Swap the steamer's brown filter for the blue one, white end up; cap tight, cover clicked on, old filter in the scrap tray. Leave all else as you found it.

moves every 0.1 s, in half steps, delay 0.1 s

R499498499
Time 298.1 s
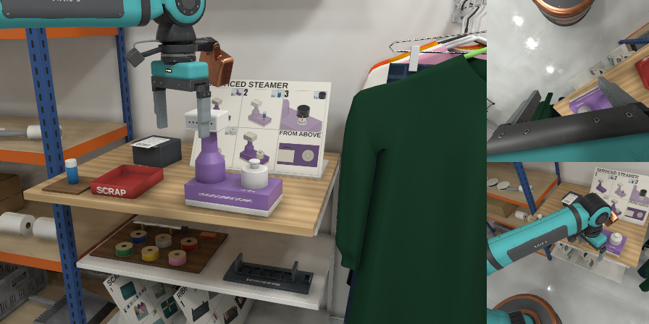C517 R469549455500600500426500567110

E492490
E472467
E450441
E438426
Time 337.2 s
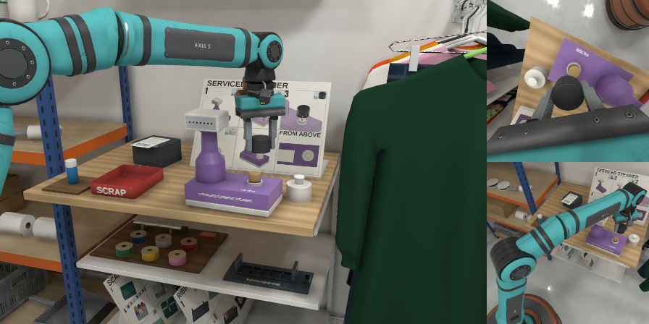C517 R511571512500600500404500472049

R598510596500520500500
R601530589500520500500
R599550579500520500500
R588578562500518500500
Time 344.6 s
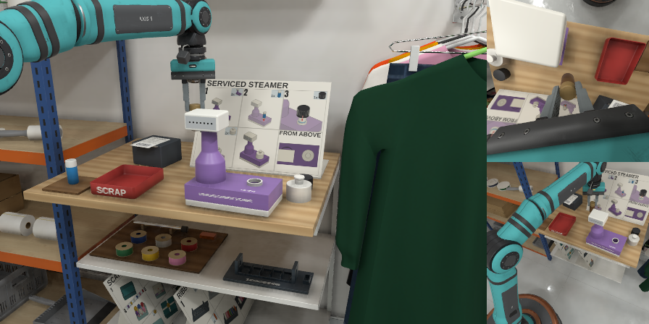C517 R462557538500600499400500494028

R371566514
R371568510
R371568508502502500500
R373568508
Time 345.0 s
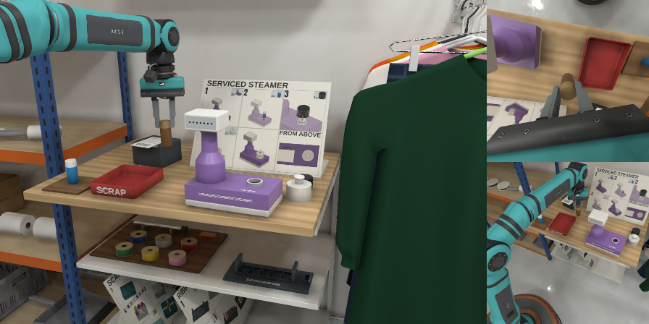C517 R441569540500600500400500494028

R375564510
R379560513500502502500
R399548512
R423536512
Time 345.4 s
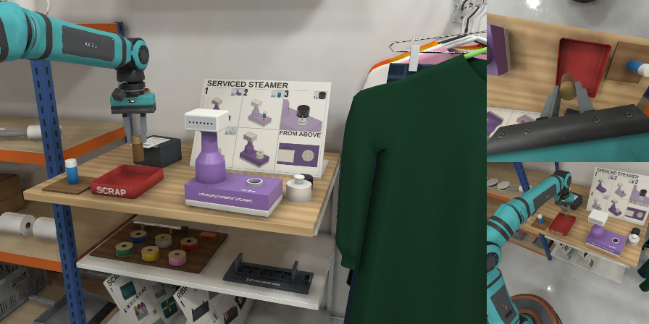C517 R421579543500600499400500495028

R456518508
R478508503
hold
R498498498
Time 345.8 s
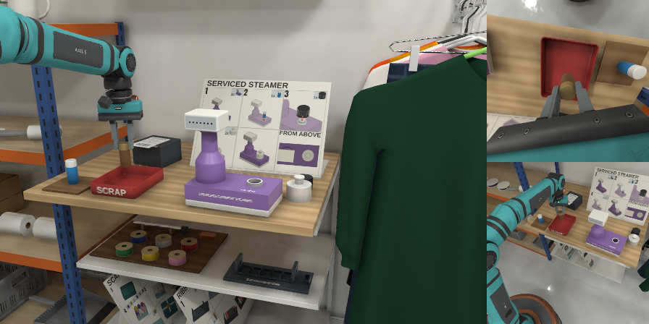C517 R416582544500600499400500495028

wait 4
R502496496
hold
hold
hold
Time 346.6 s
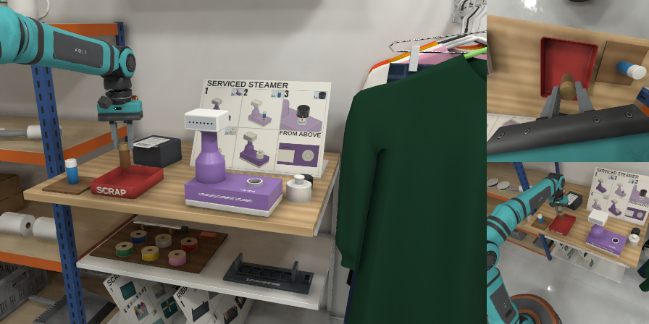C517 R416582544500600500400500495028

hold
R500516496
R500538496502500498500
R500558496
R498566498
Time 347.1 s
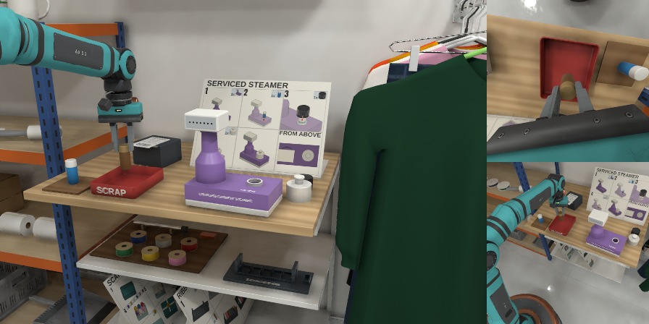C517 R416585544500600500400500495028

R498558498
R500544498
R500524496
hold
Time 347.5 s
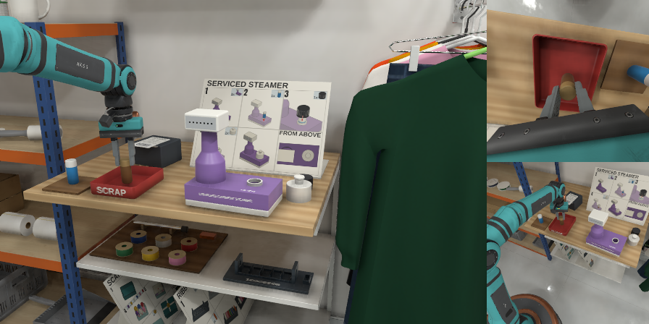C517 R416595544501600500400501495028

hold
hold
R500500498500500500524
hold
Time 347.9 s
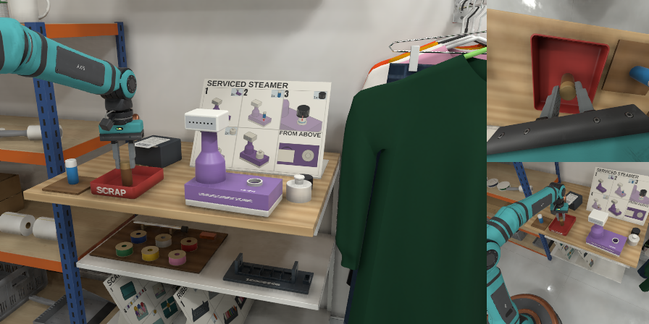C517 R416595544501600501400501495028

hold
hold
R500494498
R500476498
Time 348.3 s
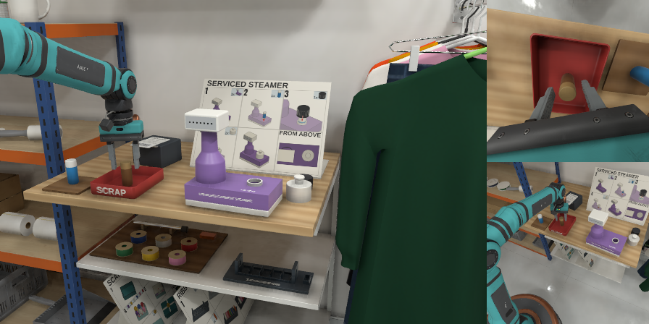C517 R416596544501600500400501495052

R496456498
R478436499
R456428502
R424434506
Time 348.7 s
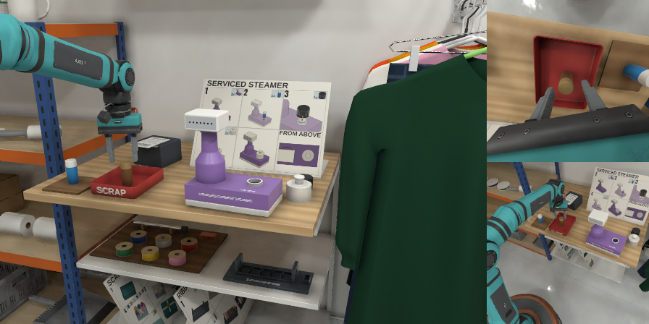C517 R413588544501600501400501495052

R395448509
R377468510
R369486510
R371504508
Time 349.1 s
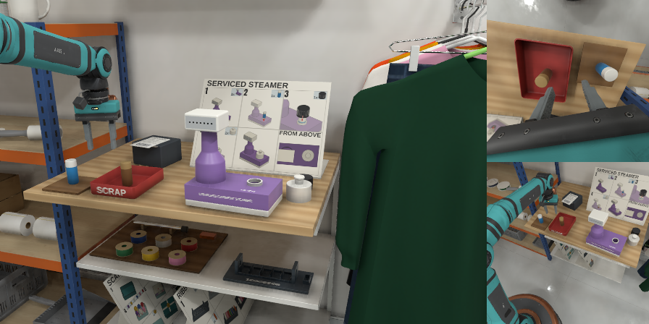C517 R395582546501600501400501495052

R378516506
R402522503500500502500
R428522501
R458514498
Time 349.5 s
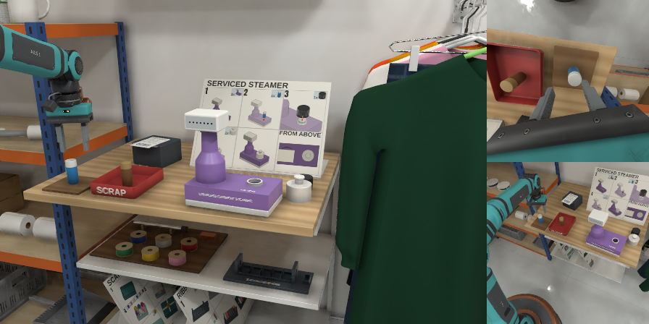C517 R378585547501600500400501495052

hold
hold
hold
hold
R504508496
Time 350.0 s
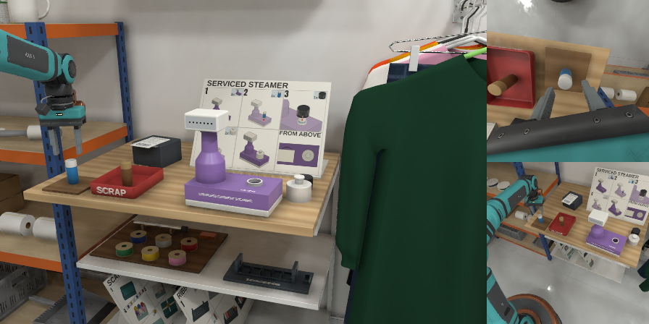C517 R375586547500600500400500495052

R508520494
R510534494498500502500
R506538494
R502536496
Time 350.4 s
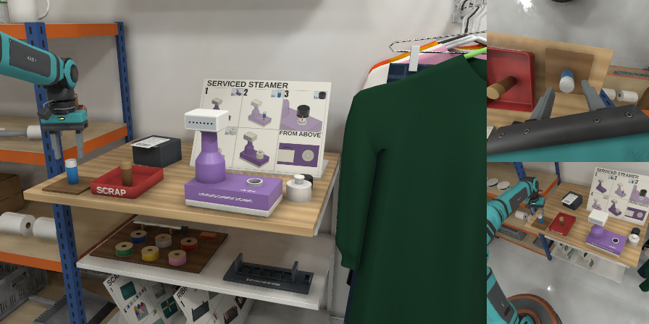C517 R376591547500600500400500495052

R500528496
hold
R500506498
R500500498
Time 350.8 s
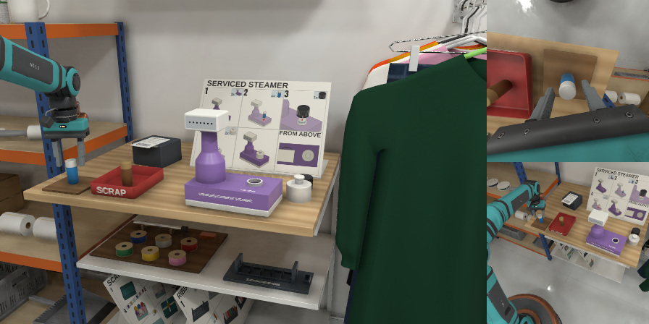C517 R376595546499600499400499495052

R500498498502500500460
R500496498502500500460
R500496498502500500460
R500498498500500500490
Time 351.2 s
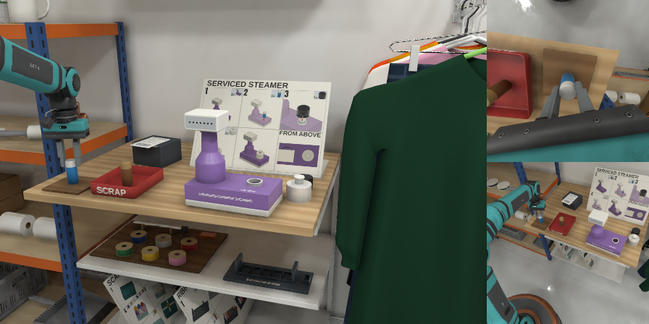C517 R376595547499600500400499495029

R500494498500500500490
R500476498500500500490
R502450496
R512422491
R527402481500498500500
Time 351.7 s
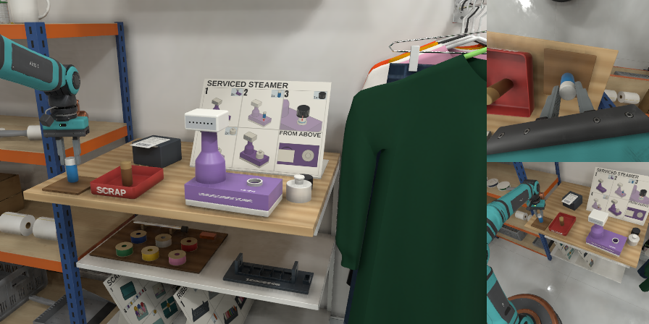C517 R377591547499600500400499495028

R550396464
R571398448
R586408433
R594418425500498498500
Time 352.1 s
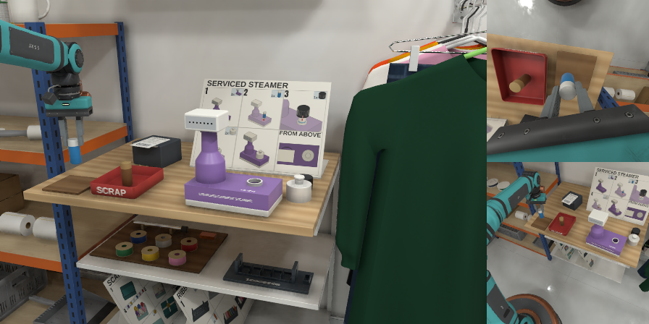C517 R385575541499600500400499494028

R599426421
R603434420
R607438419
R609444421
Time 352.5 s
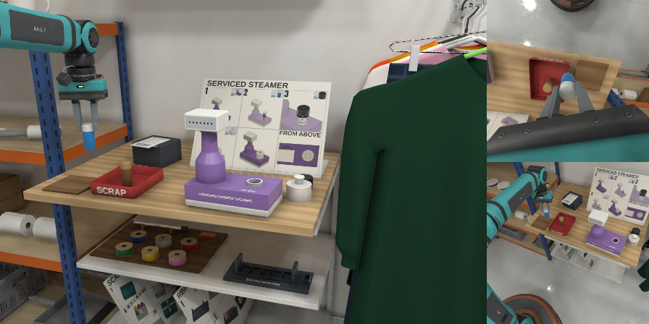C517 R401563529500600500400500494028

R611446421
R615452421
R617456421498498500500
R619460424
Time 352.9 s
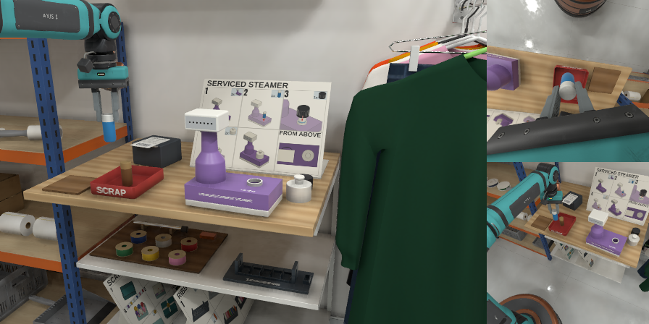C517 R419555517499600500400499493028

R623466428
R625470431
R629478433
R631484437
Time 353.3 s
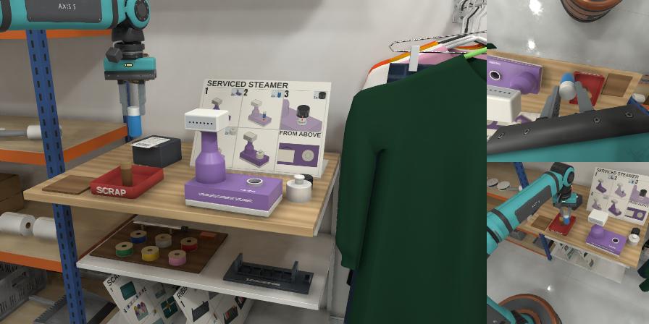C517 R439550505499600500400499493028

R634492446
R638502454500502498500
R641514464
R640526474
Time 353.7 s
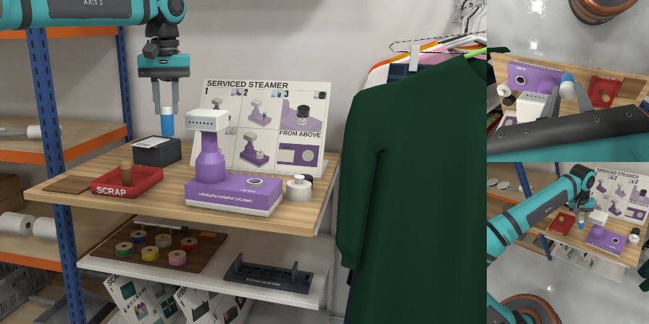C517 R460549497499600500400499493028

R637540489
R632554503
R625566518
R618576532500502498500
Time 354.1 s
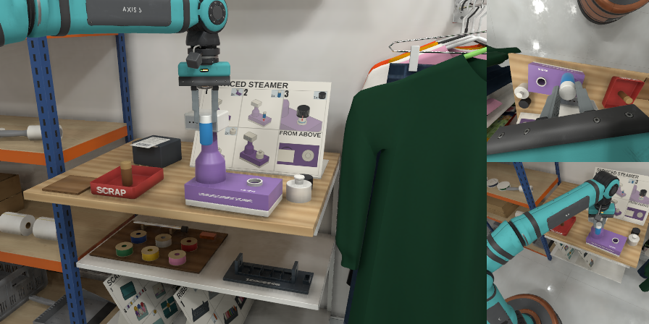C517 R482555495499600500400499494028

R608580541
R595582546500502498500
R574570542
R554554535
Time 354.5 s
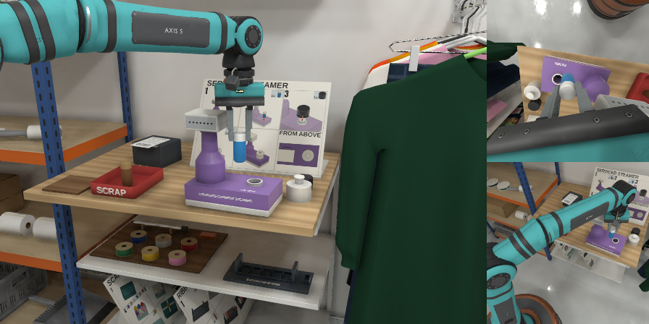C517 R500568502499600500400499495028

R531530520
hold
R504502502
hold
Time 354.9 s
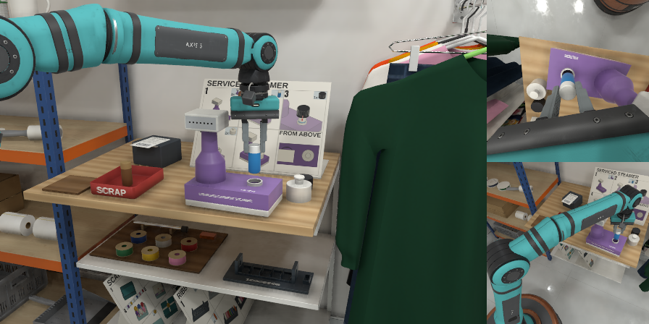C517 R505574505500600500400500495028

hold
hold
R498498500
R496498502
hold
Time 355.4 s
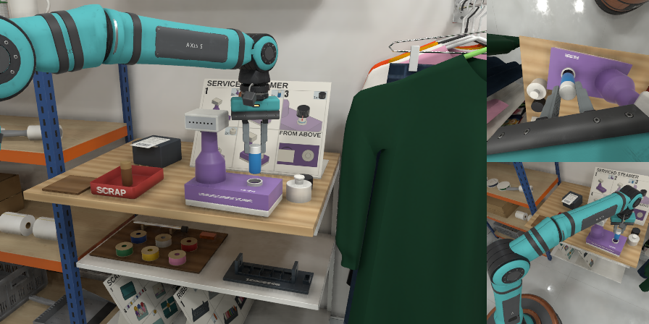C517 R505574505500600500400500495028

hold
hold
hold
R498512498500502500500
R498526498
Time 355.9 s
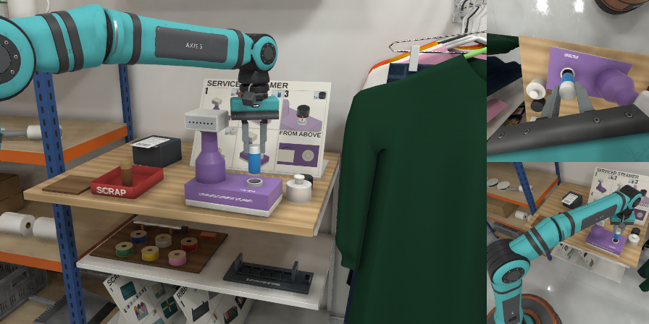C517 R505574506500600500400500495028

R500534498
R500532498
R498534498
R498536498
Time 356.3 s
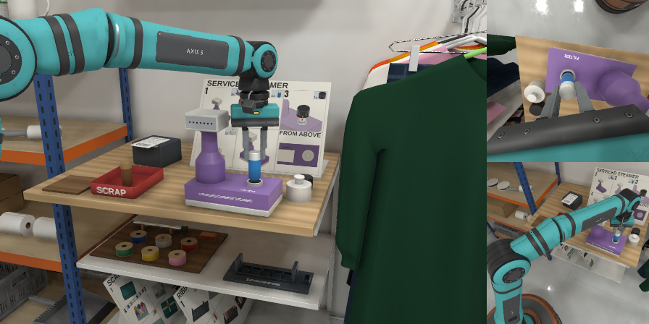C517 R505580506500600500400500495028

R498546500
R498552500
R498550500
R498540498
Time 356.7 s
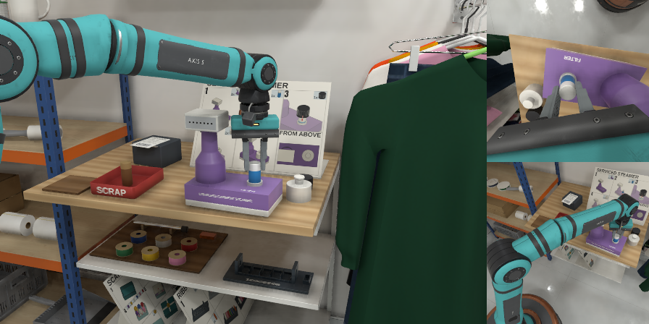C517 R505587506500600500400500495028

R498524498
hold
hold
hold
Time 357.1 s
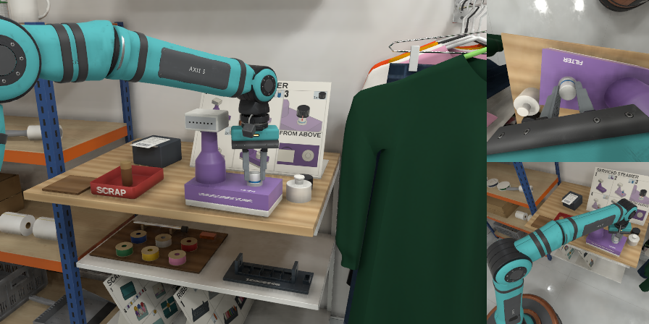C517 R505592506500600500400500495028

R498500500500500500524
hold
hold
hold
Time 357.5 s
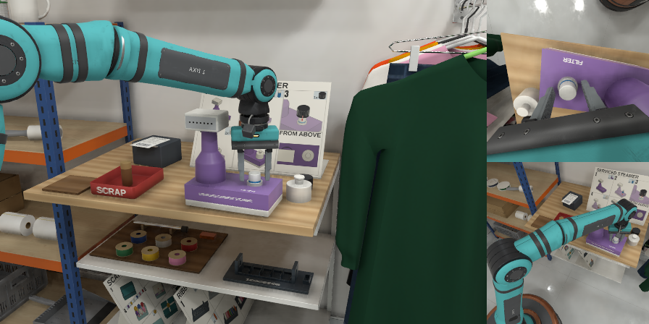C517 R505592506500600500400500495052

R498492498
R498476498
R502456500500498500500
R512440511500496500500
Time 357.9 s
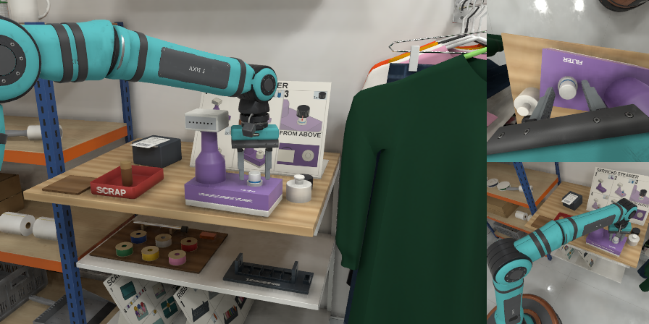C517 R505589506500600500400500495052

R527434523500494500516
R550448543500492500500
R572468559500492500500
R589496573500490500500
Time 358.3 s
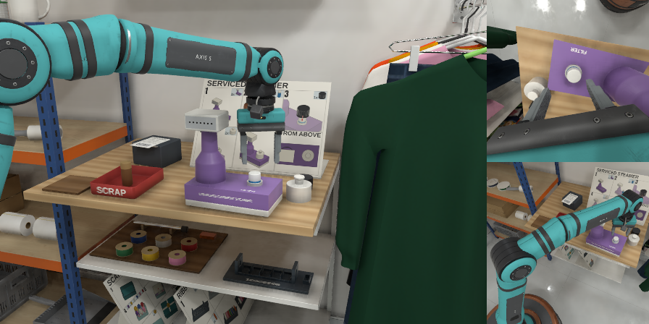C517 R512581511500600500400500491068

R596518579500488500500
R597536580500488500500
R594546577500488498500
R587558574500488498500
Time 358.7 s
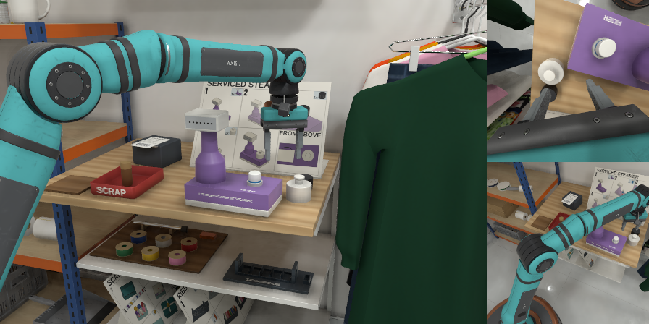C517 R528585524499600500401499485068

R577564566500488498500
R560560555500488500500
R542548538
R522528523
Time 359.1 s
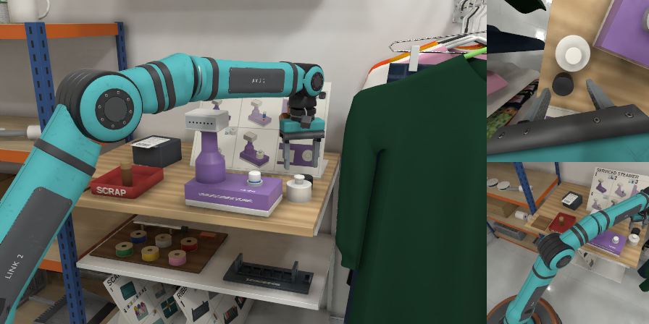C517 R539595534499600499402499479068

hold
R501502504502498498500
hold
R500498500
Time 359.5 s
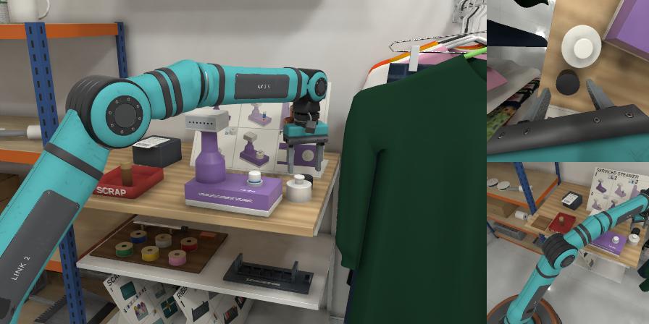C517 R540597535500600500403500478068

R500498500500500500500
hold
hold
R496512501
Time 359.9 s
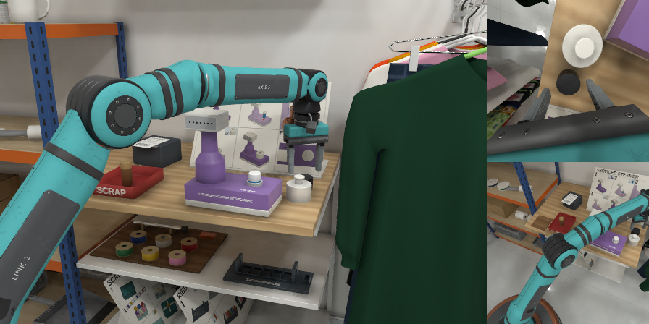C517 R540597535500600500403500478068

R496528501
R498546502
R498552502
R498548500500498500500
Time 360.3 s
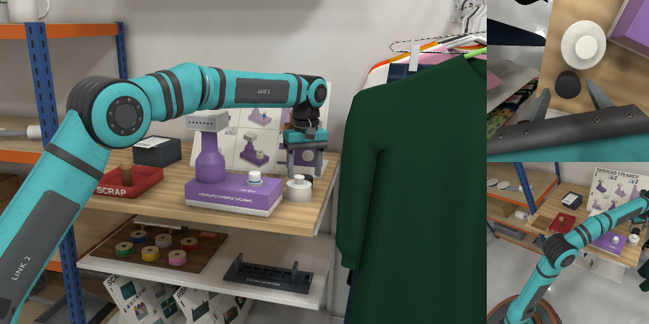C517 R540603536500600500403500478068

R498534500
R498520500
hold
hold
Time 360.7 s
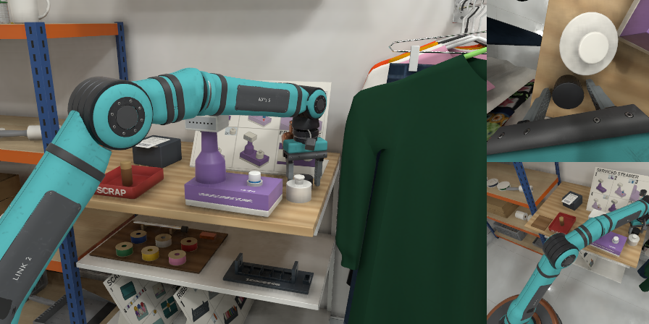C517 R540608536500600500403499477068

R498498500500500498460
R498496500500500498460
R498496500500500500460
R499496498500500500490
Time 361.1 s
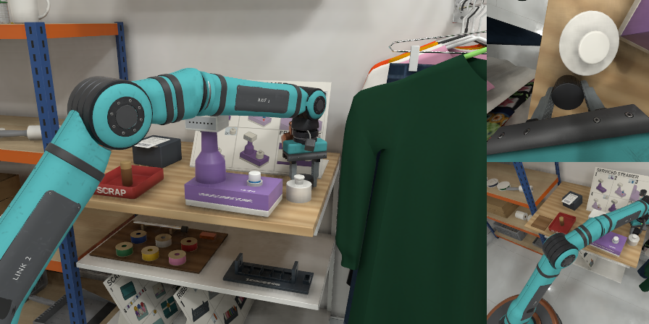C517 R540608536500600500403500477049

R499494498500500500490
R498476500500500500490
R494454501500498500500
R482422500500496500500
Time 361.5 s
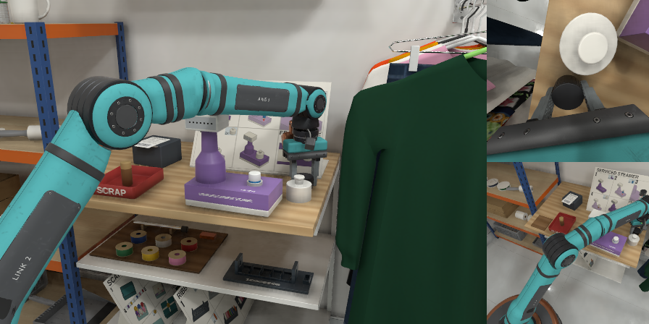C517 R540606536500600500403500477049

R465400494500492500500
R445390482500490500500
R428392467500488500500
R417404448500488500500
